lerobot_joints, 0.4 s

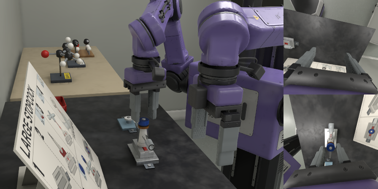R joints 159 -2 34 83 18 -94 169, 474 -36 118, 0 -1 -100, 96 -27 0, 38. L joints 152 9 18 66 19 -109 19, 557 220 161, 0 0 -100, 48 88 0, 94. Torso joints 546. Base. Camera 1044 522 444, -67 -67 -32, -71 70 3
{"right_j1.pos": 159.3, "right_j2.pos": -1.9, "right_j3.pos": 33.8, "right_j4.pos": 83.0, "right_j5.pos": 18.1, "right_j6.pos": -94.5, "right_j7.pos": 168.7, "right_grip.pos": 41, "left_j1.pos": 152.3, "left_j2.pos": 9.3, "left_j3.pos": 18.3, "left_j4.pos": 65.8, "left_j5.pos": 18.9, "left_j6.pos": -109.5, "left_j7.pos": 19.3, "left_grip.pos": 100, "t1.pos": 545.7, "forward.pos": 0.0, "left.pos": 0.0, "turn_left.pos": 0.0}

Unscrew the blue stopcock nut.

{"right_j1.pos": 159.2, "right_j2.pos": -2.0, "right_j3.pos": 33.4, "right_j4.pos": 84.6, "right_j5.pos": 17.1, "right_j6.pos": -92.0, "right_j7.pos": 167.7, "right_grip.pos": 41, "left_j1.pos": 152.3, "left_j2.pos": 9.3, "left_j3.pos": 18.3, "left_j4.pos": 65.8, "left_j5.pos": 18.9, "left_j6.pos": -109.5, "left_j7.pos": 19.3, "left_grip.pos": 100, "t1.pos": 545.7, "forward.pos": 0.0, "left.pos": 0.0, "turn_left.pos": 0.0}
